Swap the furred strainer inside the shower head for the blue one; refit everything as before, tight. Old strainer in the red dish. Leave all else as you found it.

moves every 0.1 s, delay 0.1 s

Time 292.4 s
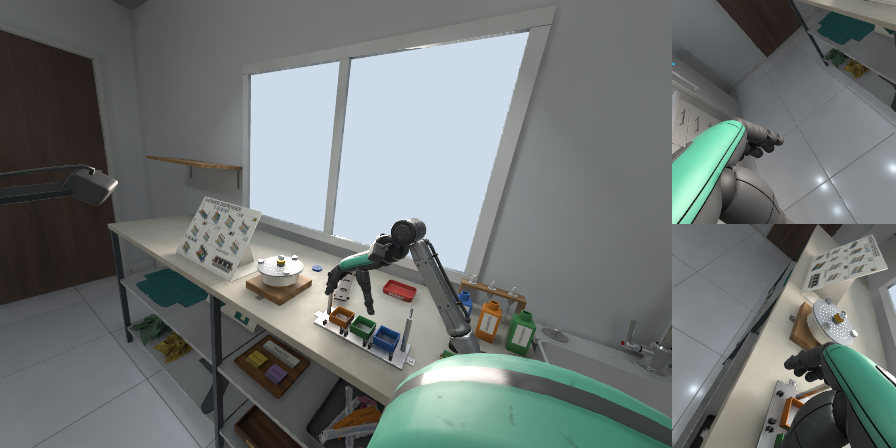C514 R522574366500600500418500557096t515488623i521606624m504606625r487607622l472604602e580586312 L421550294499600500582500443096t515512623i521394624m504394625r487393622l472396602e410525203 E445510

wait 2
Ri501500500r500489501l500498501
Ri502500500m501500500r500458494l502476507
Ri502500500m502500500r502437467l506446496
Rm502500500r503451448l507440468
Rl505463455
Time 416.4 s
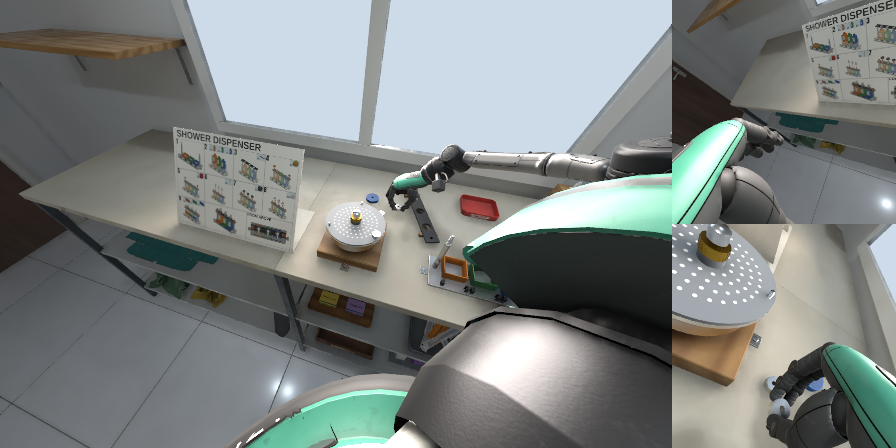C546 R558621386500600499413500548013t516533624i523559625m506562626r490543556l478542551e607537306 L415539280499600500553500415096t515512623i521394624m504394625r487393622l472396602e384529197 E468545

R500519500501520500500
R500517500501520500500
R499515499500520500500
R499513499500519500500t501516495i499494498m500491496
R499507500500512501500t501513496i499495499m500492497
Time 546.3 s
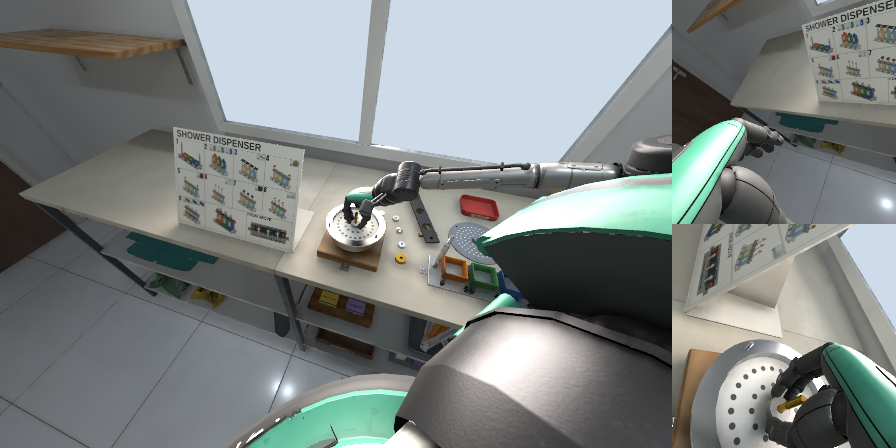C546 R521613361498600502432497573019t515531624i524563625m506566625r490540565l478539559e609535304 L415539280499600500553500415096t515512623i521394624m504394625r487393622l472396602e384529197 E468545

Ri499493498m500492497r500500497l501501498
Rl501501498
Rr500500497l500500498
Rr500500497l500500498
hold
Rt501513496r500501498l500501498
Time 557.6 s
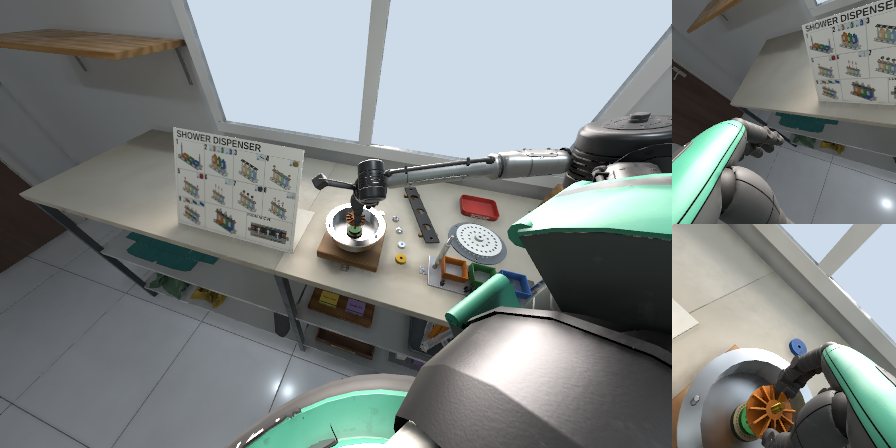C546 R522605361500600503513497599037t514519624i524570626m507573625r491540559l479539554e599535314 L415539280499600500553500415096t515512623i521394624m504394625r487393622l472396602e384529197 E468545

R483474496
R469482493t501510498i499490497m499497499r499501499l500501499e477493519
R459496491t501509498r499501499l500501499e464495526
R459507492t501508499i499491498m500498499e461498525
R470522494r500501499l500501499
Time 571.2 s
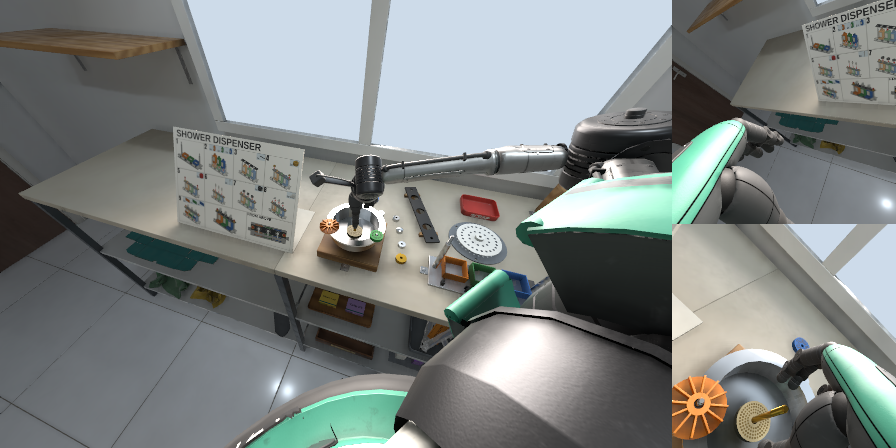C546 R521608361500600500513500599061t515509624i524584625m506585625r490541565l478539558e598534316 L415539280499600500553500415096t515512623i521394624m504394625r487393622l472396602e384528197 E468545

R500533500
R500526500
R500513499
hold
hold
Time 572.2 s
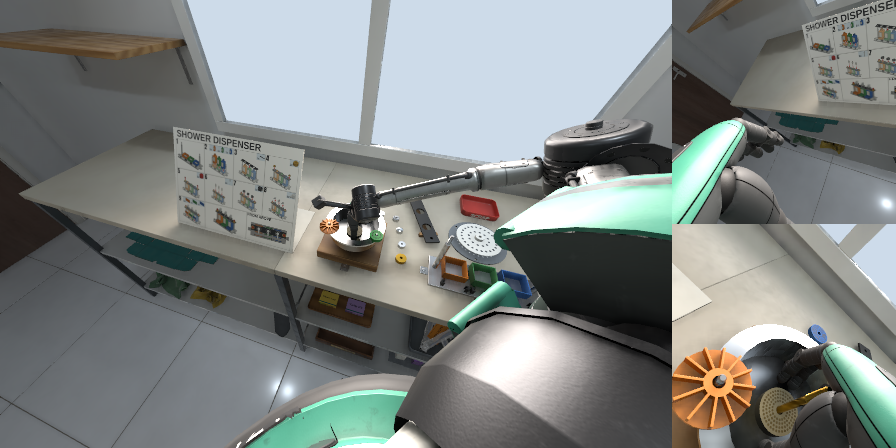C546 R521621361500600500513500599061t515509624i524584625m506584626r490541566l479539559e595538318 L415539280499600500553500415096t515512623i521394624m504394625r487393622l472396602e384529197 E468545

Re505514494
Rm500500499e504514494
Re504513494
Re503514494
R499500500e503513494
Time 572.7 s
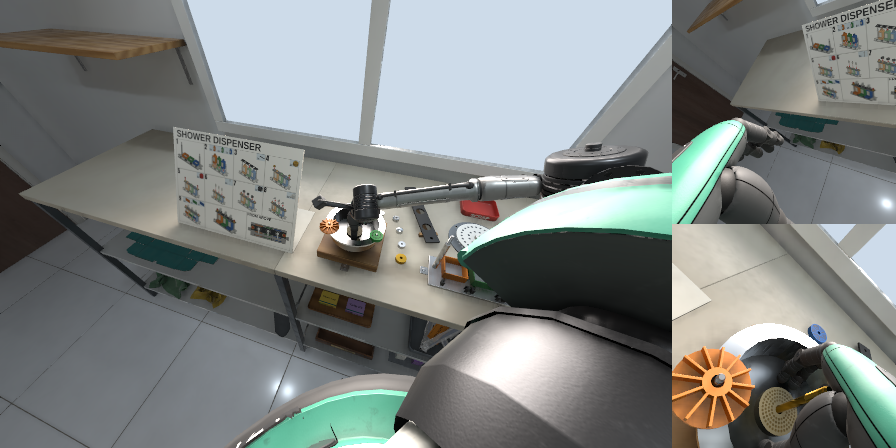C546 R521621361500600500513500599060t515509624i524584625m506584625r490541566l479539559e597545315 L415539280499600500553500415096t515512623i521394624m504394625r487393622l472396602e384529197 E468545

Rm500500501e502512495
R500500500501500500500e502514494
R500500500e502516493
Re501517492
Re501517491
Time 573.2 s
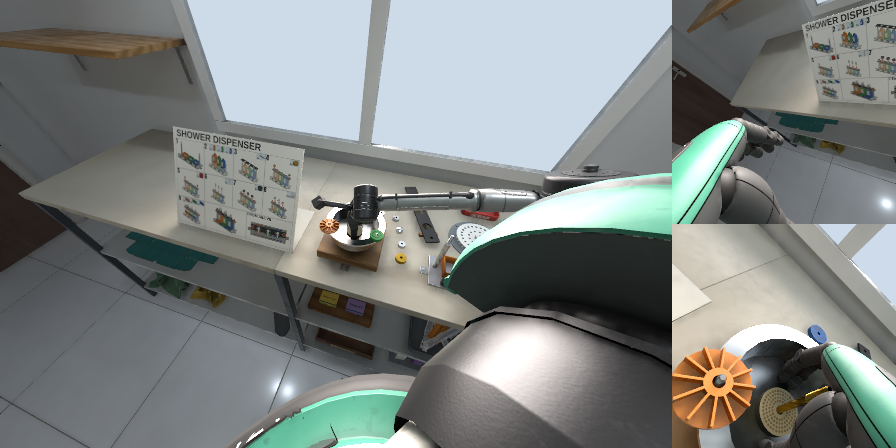C546 R521621361500600500513500599061t515509624i524584625m506584626r490541566l479539559e598552312 L415539280499600500553500415096t515512623i521394624m504394625r487393622l472396602e384528197 E468545

R499500499e501518490
Re500520490
Re499522488
Re499521489
hold
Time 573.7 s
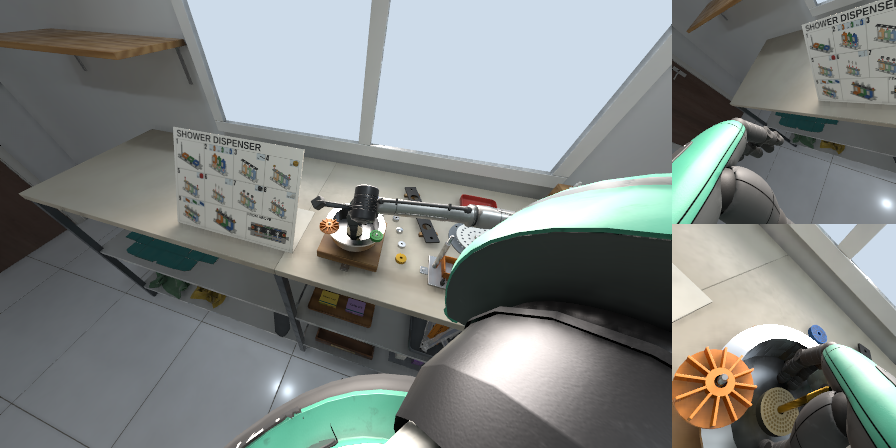C546 R521621361500600500514500599060t515509624i523584625m506584626r490541566l479539559e598561307 L415539280499600500553500415096t515512623i521394624m504394625r487393622l472396602e384529197 E468545

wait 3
R500501500
hold
R500501500
hold
hold
Rt500506500i500495500m500495500
hold
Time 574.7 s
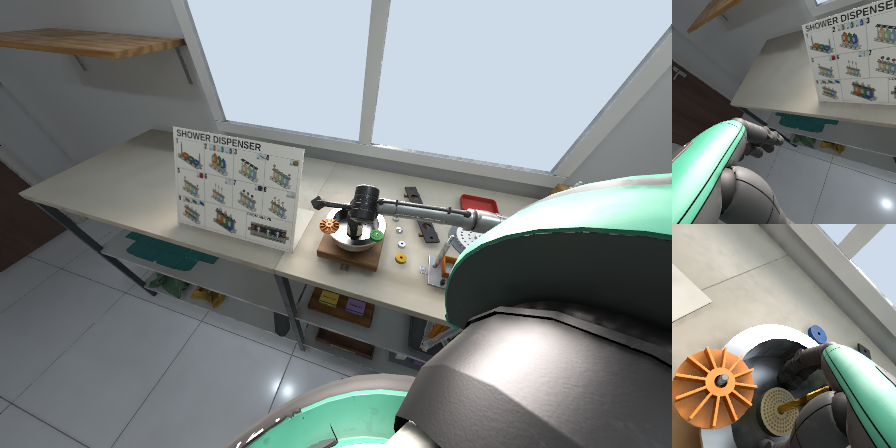C546 R521621361500600501513499599060t515509624i524584625m506584625r490541566l479539559e598564306 L415539280499600500553500415096t515512623i521394624m504394625r487393622l472396602e384528197 E468545

R500501499i500495500m500495500
Rt500505500i500495500m500495500
Ri500495500m500495500
Rt501504500i500495500m500495500
Rt501504500i500495500m500499500
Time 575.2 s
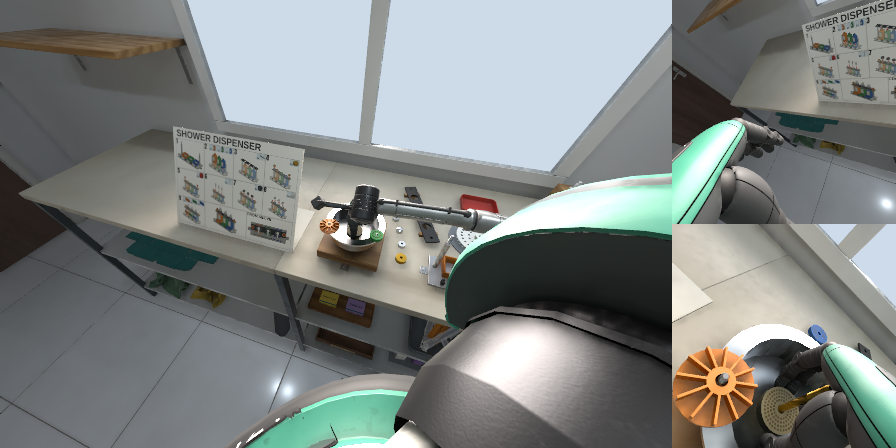C546 R521621361500600500513500599046t515515624i523575626m506577626r490541566l479539559e598564306 L415539280499600500553500415096t515512623i521394624m504394625r487393622l472396602e384528197 E468545

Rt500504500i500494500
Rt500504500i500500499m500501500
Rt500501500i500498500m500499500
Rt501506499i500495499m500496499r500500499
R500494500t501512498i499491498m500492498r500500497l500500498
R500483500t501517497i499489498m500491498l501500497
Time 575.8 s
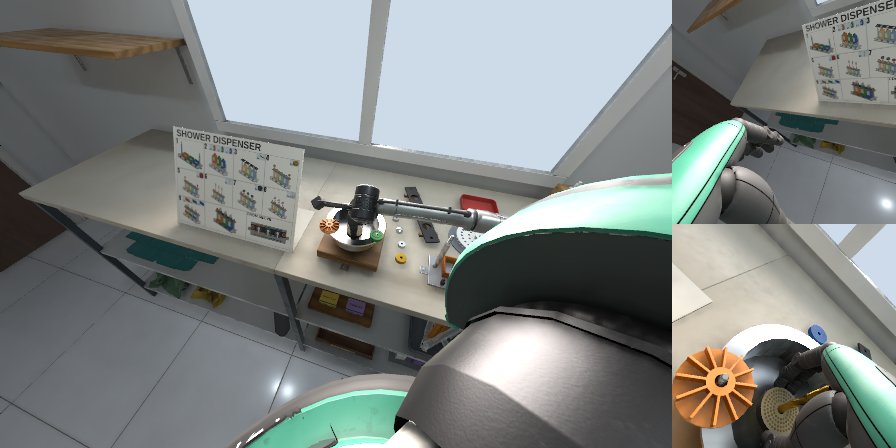C546 R521621361500600500514500599043t515517624i524573626m506576625r490541566l479539559e598564306 L415539280499600500553500415096t515512623i521394624m504394625r487393622l472396602e384528197 E468545

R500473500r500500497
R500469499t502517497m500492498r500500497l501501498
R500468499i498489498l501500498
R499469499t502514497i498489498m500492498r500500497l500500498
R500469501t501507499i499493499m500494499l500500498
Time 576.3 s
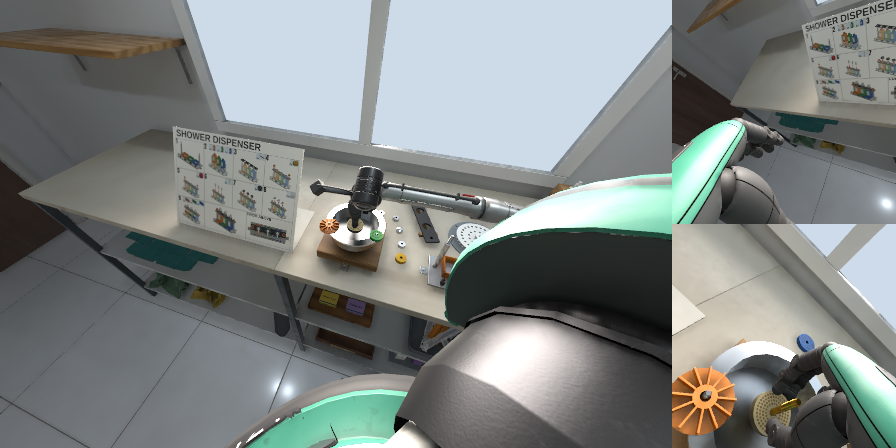C546 R521609361500600500513500599020t516532622i523564624m506568624r490541562l479540555e599560307 L415539280499600500553500415096t515512623i521394624m504394625r487393622l472396602e384528197 E468545

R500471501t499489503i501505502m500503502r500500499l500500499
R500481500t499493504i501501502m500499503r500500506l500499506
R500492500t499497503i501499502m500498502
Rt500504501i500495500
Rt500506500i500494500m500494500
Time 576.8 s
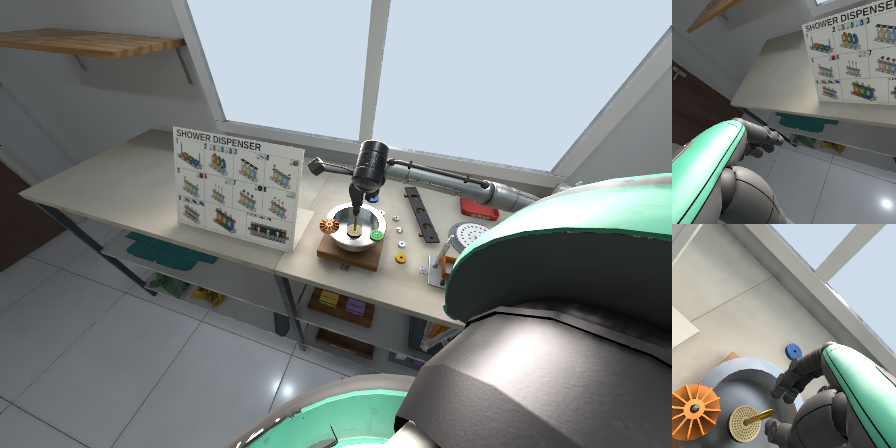C546 R521598361500600500513500599020t515529625i523562626m506565626r490540565l479539559e599557308 L415539280499600500553500415096t515512623i521394624m504394625r487393622l472396602e384528197 E468545

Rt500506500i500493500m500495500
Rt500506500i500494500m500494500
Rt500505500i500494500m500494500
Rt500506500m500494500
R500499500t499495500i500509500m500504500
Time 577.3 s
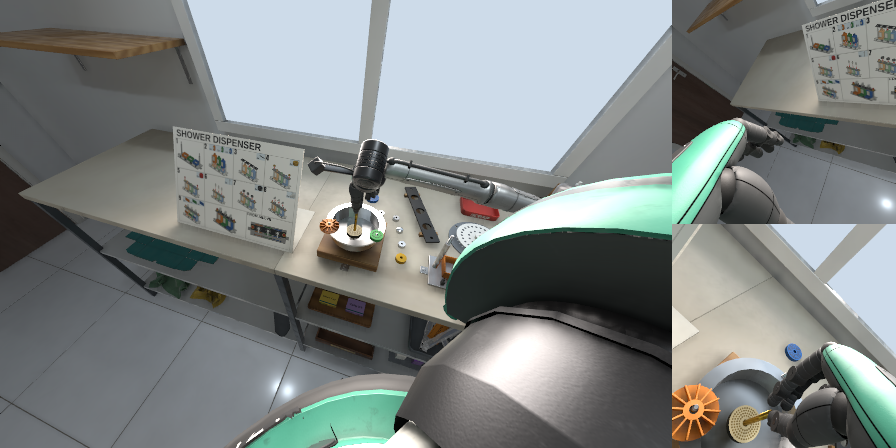C546 R521598361500600500513500599002t516538625i524553626m506557626r490541566l479539560e599557308 L415539280499600500553500415096t515512623i521394624m504394625r487393622l472396602e384528197 E468545

R500498500t499488500i500515500m500512500
Rt500483500i500514499m500517500
Rt500482499i500518499m500518499
R500499500t500482500i500519500m500517500
Rt500486500i500516500m500513500
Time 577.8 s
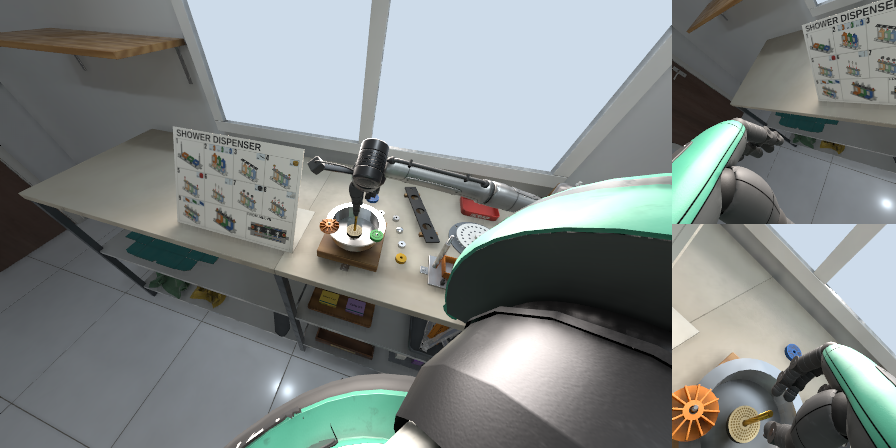C546 R521598361500600500513500599032t515523625i524568625m506571625r490541566l479539560e599557308 L415539280499600500553500415096t515512623i521394624m504394625r487393622l472396602e384528197 E468545

Rt500492500
hold
hold
hold
R500497500
R500490500
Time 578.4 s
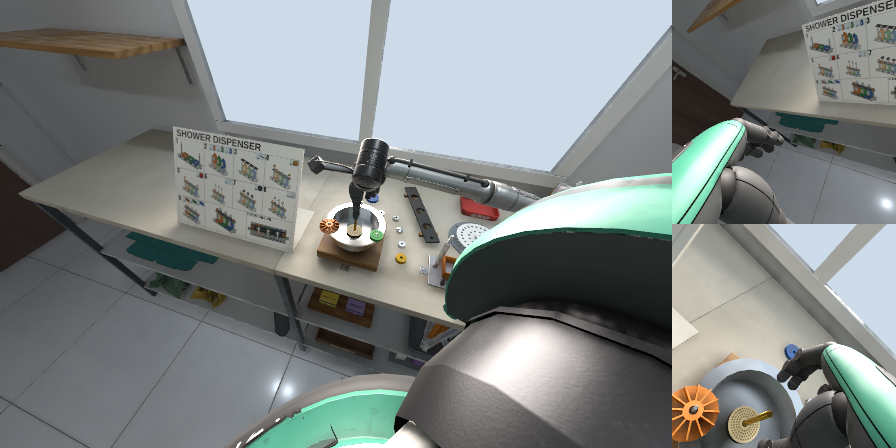C546 R521598361500600500513500599060t515510625i524584625m507584625r490541566l479539560e599557308 L415539280499600500553500415096t515512623i521394624m504394625r487393622l472396602e384528197 E468545

R500493500
R500509499
R501526499
R501533499
R500534500
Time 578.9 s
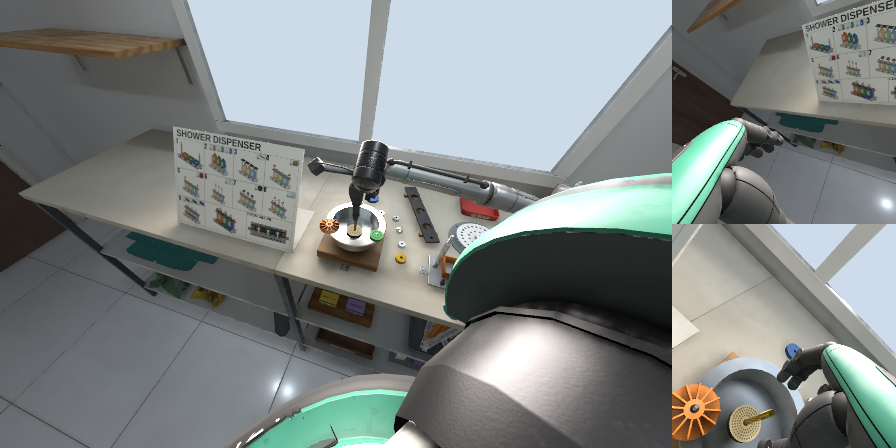C546 R521600361500600500513500599060t515510625i524584625m507584625r490541566l479539560e599558308 L415539280499600500553500415096t515512623i521394624m504394625r487393622l472396602e384528197 E468545

R500534500
R500534499
R500533499500500500500
R500527499
R500515500
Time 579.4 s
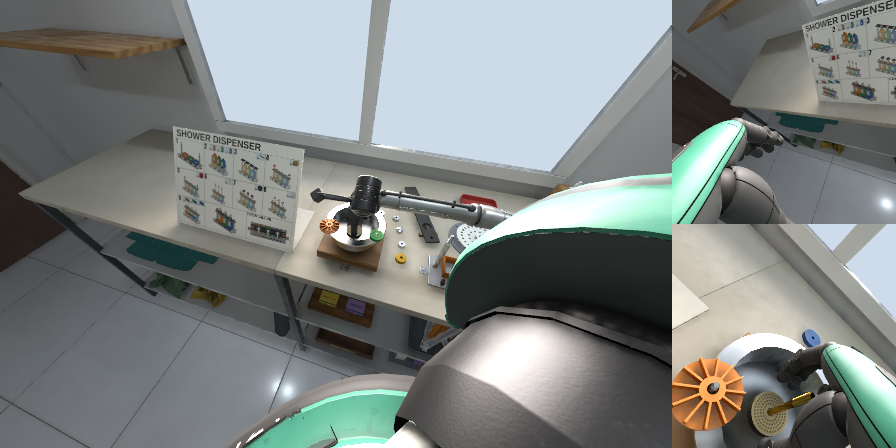C546 R521617361500600500513500599060t515510625i524584625m507584625r490541566l479539560e598563305 L415539280499600500553500415096t515512623i521394624m504394625r487393622l472396602e384528197 E468545

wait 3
R501501500
hold
hold
R500501500t500506500i500495500m500495500
hold
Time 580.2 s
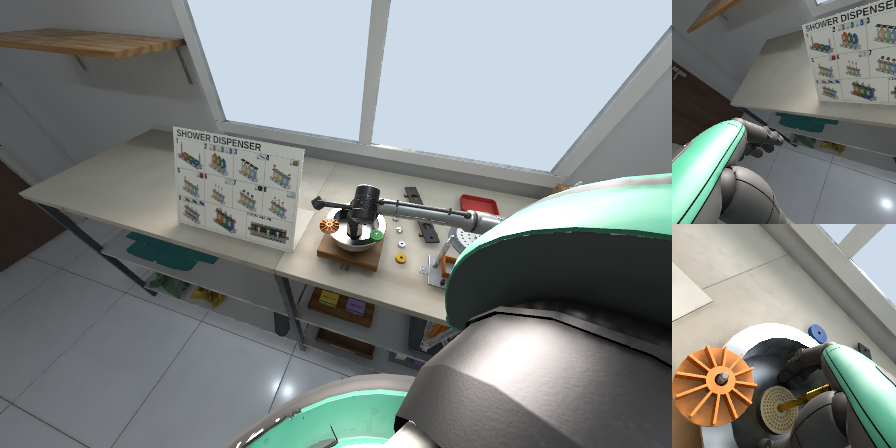C546 R521621361500600500513500599060t515509625i524584625m507584625r490541566l479539560e598565305 L415539280499600500553500415096t515512623i521394624m504394625r487393622l472396602e384528197 E468545

Rt500506500i500495500m500495500
Rt500505500i500495500m500495500
Ri500495500m500495500
Rt500504500i500495500m500498500
Rt500504500i500495500m500501500
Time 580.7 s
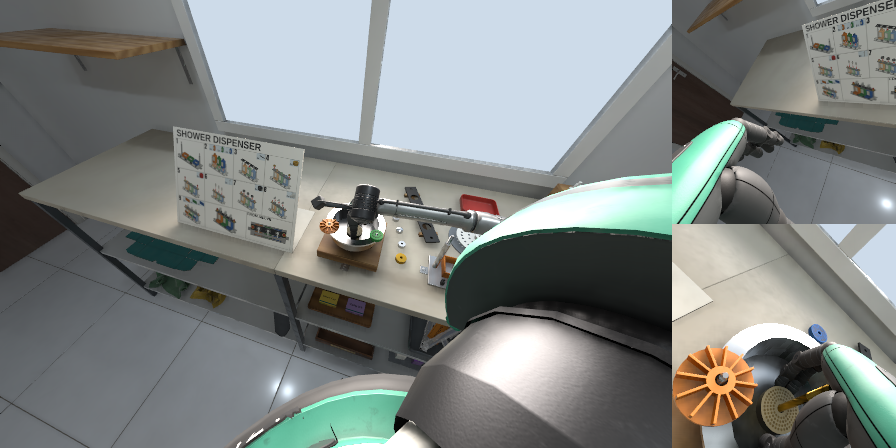C546 R521621361500600500513500599048t515514625i524575625m506577625r490541566l479539560e598565305 L415539280499600500553500415096t515512623i521394624m504394625r487393622l472396602e384528197 E468545

R500501500t500505500i500499500m500501500
Ri500501500
Rt500506500
hold
Rt500506500
Rt500506500
Rt500504499i500498499m500498499
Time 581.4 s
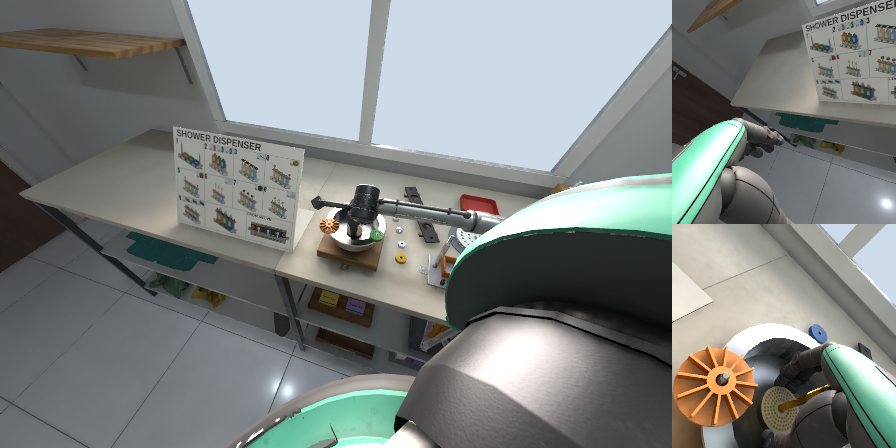C546 R521621361500600500513500599044t515518625i524576626m506578626r490541566l479539560e598565305 L415539280499600500553500415096t515512623i521394624m504394625r487393622l472396602e384528197 E468545

Rt501510498i499494499m500494499r500500498l500501498
Rt501516496i499491499m500491498r500500497l501500497
Rt502518496r500500497l501501497
Rt502518496i499491499m500492498r500500497l501501497
Rr500500497
